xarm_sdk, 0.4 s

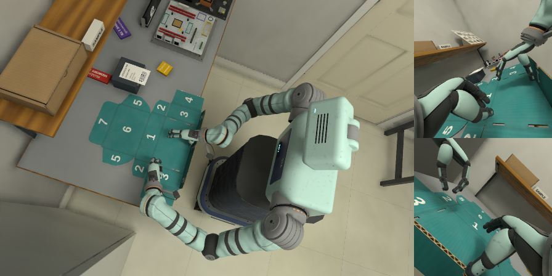R 465 -5 866, 32 9 -94, 95 3 32, 81, tips 13 -11 103, 18 89 104, 3 90 105. L 506 131 892, -7 -48 -87, -59 73 -35, 8, tips 13 -29 105, 18 -50 105, 4 -50 105. Base. Camera 451 331 1961, -8 -33 -94, -94 -29 19
right.set_servo_cartesian([464.8, -5.1, 865.7, 161.1, -4.2, 93.1])
right.set_gripper_position(850)
right.move_thumb(13.0, -11.0, 103.0)
right.move_index(17.8, 89.0, 104.0)
right.move_middle(3.3, 89.6, 105.2)
left.set_servo_cartesian([505.9, 131.1, 892.1, -158.2, -19.6, -148.6])
left.set_gripper_position(89)
left.move_thumb(12.6, -28.6, 104.6)
left.move_index(17.8, -49.7, 105.3)
left.move_middle(3.6, -49.6, 105.1)
base.move(0.0, 0.0, 0.0)

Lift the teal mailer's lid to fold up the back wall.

right.set_servo_cartesian([464.9, -5.0, 864.2, 161.2, -4.1, 93.0])
right.move_thumb(13.2, -10.8, 103.1)
right.move_index(17.9, 88.8, 104.7)
right.move_middle(3.3, 89.7, 105.1)
left.set_servo_cartesian([549.3, 151.9, 880.9, -155.7, -30.9, -136.5])
left.set_gripper_position(87)
left.move_thumb(12.4, -28.6, 104.6)
left.move_index(17.8, -49.9, 105.4)
left.move_middle(3.6, -49.2, 105.4)
base.move(0.1, -0.1, 0.0)
